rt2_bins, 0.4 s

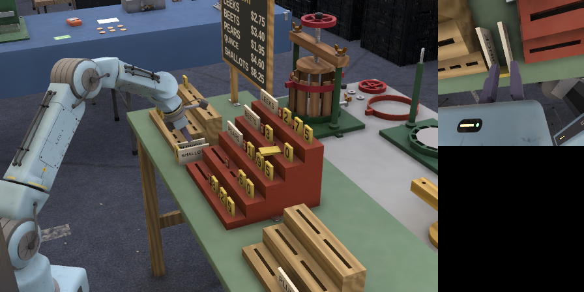R 667 -274 101, 19 -33 -93, -86 -51 0, 20. Base. Camera -799 -641 893, 86 16 -48, 17 -99 -3

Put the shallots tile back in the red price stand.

0 128 128 117 145 139 129 184 128 128 128
